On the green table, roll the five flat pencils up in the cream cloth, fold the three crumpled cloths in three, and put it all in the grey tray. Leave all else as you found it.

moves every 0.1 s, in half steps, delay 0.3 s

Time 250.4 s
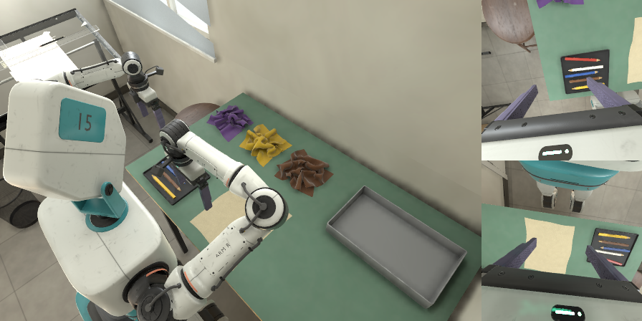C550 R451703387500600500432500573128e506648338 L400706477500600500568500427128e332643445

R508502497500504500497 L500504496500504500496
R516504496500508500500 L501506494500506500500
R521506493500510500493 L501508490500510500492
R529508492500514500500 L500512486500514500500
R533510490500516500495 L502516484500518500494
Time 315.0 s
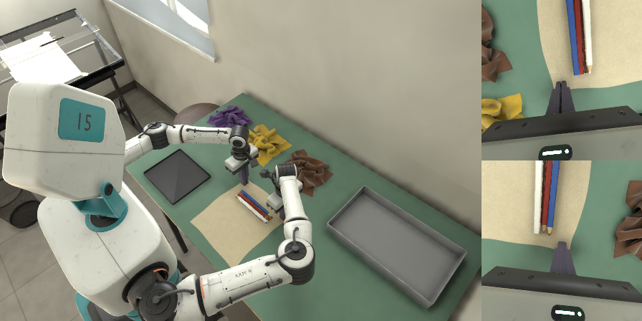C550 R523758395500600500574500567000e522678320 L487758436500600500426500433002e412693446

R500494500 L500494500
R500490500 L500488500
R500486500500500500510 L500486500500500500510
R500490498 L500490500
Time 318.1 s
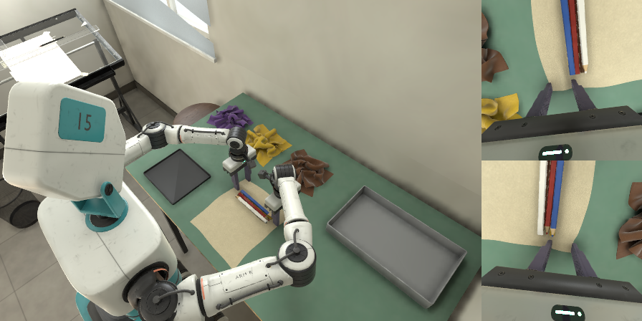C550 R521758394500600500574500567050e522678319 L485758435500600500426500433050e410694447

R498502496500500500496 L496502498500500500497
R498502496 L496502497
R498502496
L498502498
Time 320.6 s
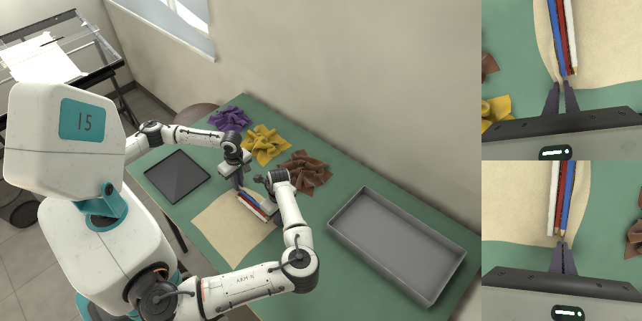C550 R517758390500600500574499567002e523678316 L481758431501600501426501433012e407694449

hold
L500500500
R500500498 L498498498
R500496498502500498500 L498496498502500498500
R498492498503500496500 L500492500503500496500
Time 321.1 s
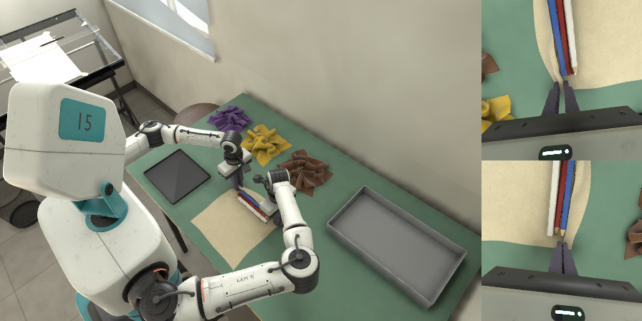C550 R517758390500600501574499567002e523678316 L480758431500600500426500433012e407694449

R500490500503500496500 L500490500505500495500
R500492498503500496500 L498490498505500495500
R500492498505500495500 L498492498505500495500
R498490496507500495500 L498492498505500493500
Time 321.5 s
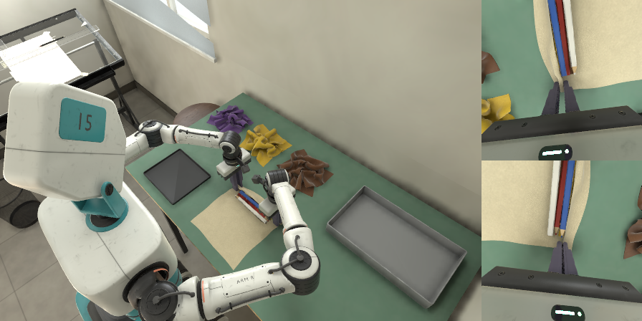C550 R517757389501600501574498567002e523677314 L480757431501600501426502433012e407694450

R498490496507500493500 L496492497505500493500
R496492497507500491500 L494492497505500493500
R495494495507500491500 L494492497507500491500
R495492495507500491500 L495492495507500491500
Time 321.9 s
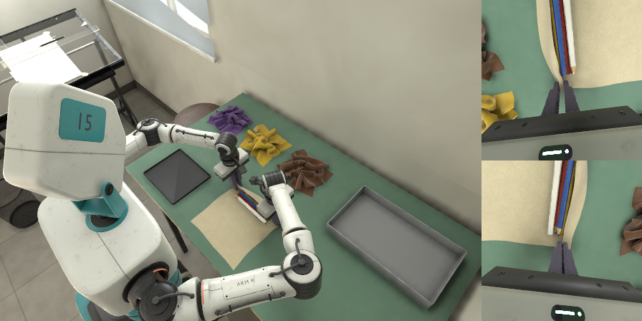C550 R517755389506600506574492567002e524676311 L480755430506600506426509433012e405693451

R495492495507500493500 L495494495507500493500
R493494495507500493500 L493494495507500493500
R493496495507500493500 L493494495507500493500
R493496495507500491500 L493496493507500493500
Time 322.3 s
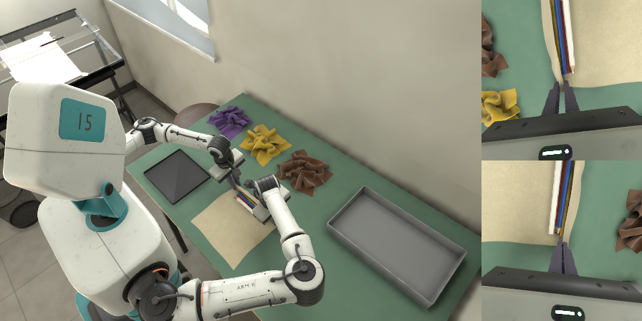C550 R516753388512599512573483566002e525675308 L479753429513599511427517434012e402693453

R495496493507500491500 L493498493507500493500
R493496493507500493500 L493498493507500493500
R493498493505500493500 L493498493507500493500
R493500493505500493500e501492490 L491498493507500493500
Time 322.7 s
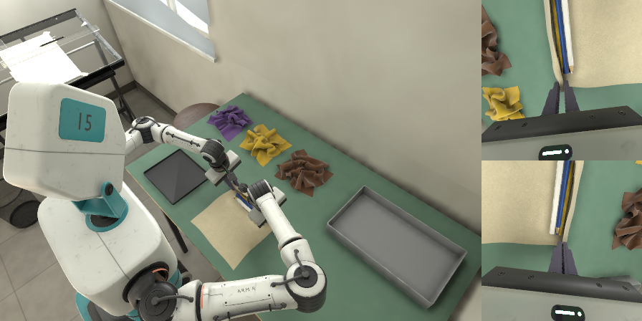C550 R514752387518597517572475565002e525674305 L477752428518597517428525435012e400693454

R493500493505500493500 L491498493505500493500
R491498493505500493500 L493500493505500495500
R493500493505500495500 L495500495505500495500
R496500497504500498500 L496500497
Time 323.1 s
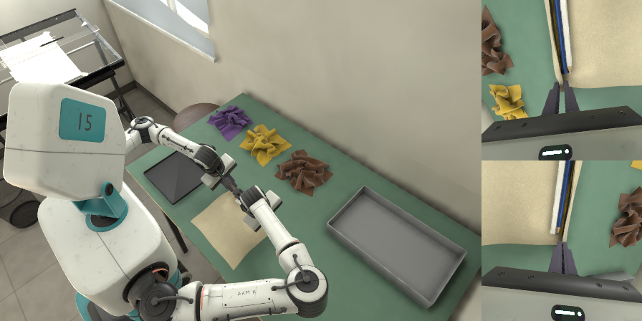C550 R513752385523595522570468564002e525673302 L475751427524595522430533437012e398694454

R498500498
hold
hold
hold
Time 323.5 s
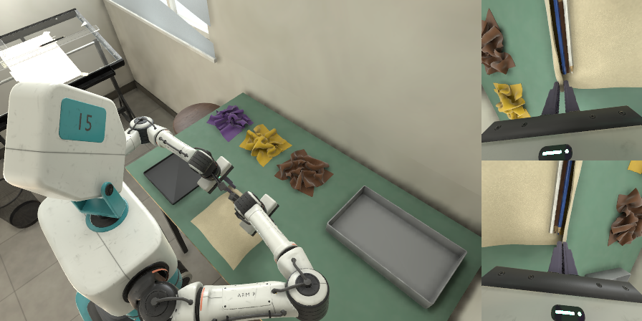C550 R511752384527593525569463562002e525674300 L474751425527593525431537438012e397694455

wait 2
R500500500502500498500 L498500498502500498500
R498500498
R496500497502500498500 L496500498502500498500
R496500497504500498500 L496500497504500498500
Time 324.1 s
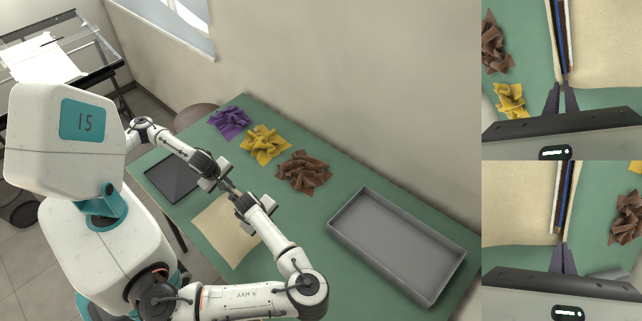C550 R511751384527593525569463562002e525674300 L474751425527593525431537438012e397694455

R495500495504500498500 L495500495503500496500
R495500493503500496500 L495500493503500496500
R493500493503500496500 L493500495504500498500
R493500495503500496500 L493500493504500498500
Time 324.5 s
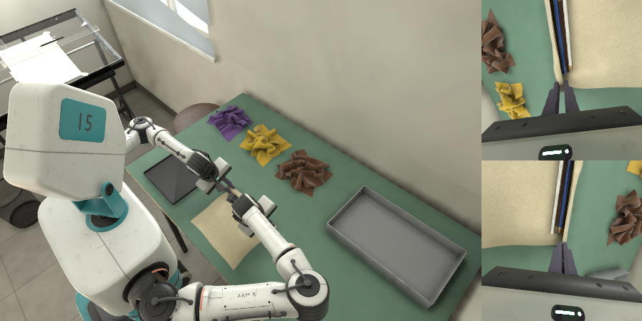C550 R510751383529592527568460562002e525674300 L473751425529592527432540439012e396694455

R493502495503500496500 L493502493503500496500e500496500
R493502493503500496500 L493502493503500496500
R491502491505500495500 L493500493503500496500
R491502491505500495500 L491502491505500495500
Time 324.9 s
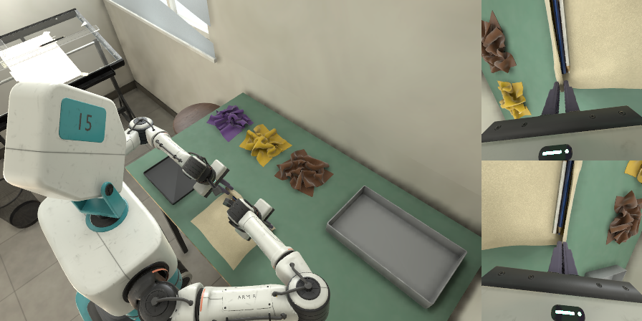C550 R509751382531590530567457560002e525674298 L472751423532590530433543440012e396695455

R491502493503500496500 L491502491505500495500
R493502493503500496500 L491502493503500496500
R493502493503500496500 L491504493503500496500
R493502493503500496500 L493504493503500496500
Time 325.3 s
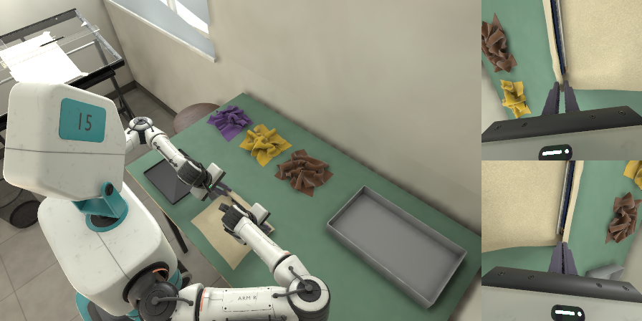C550 R507752380535588533565452559002e525676297 L470752422535588533435548441012e396695455

R495502495503500496500 L495502495504500498500
R498502496
hold
hold
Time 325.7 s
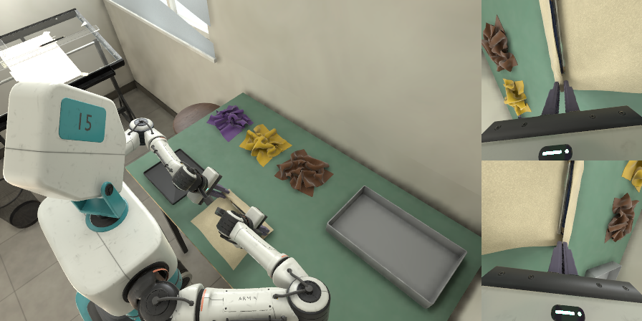C550 R505752378538586536563448558002e525677297 L468752420538585535437552443012e396696455

R500500500 L500500500
hold
hold
hold
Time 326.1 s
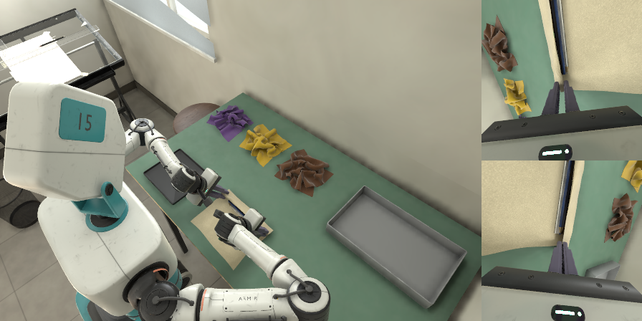C550 R505753378538585536563447557002e525677297 L468752420538585536437553443012e396696455

hold
R498500498 L498500498
L496502498
R496502497 L496504497
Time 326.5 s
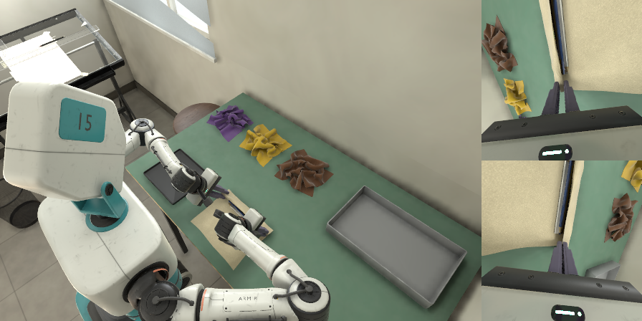C550 R505753378538585536563447557002e525677297 L468752420538585536437553443012e396696455

R493504495 L493504495
R493504493 L493502491
R493504491 L493504491
R493504493 L493504493
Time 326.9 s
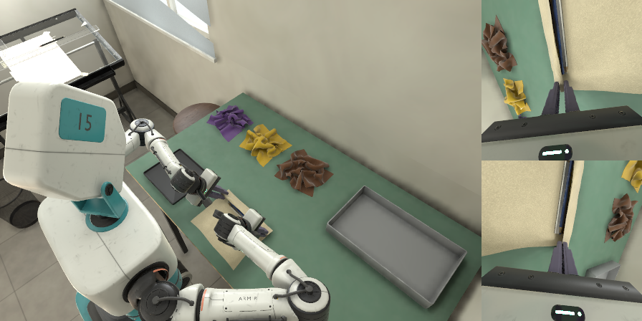C550 R505752378538585536563447557002e525677297 L468753419538585536437553443012e396697455

R493504493 L493504495
R493504495 L493502495
hold
hold
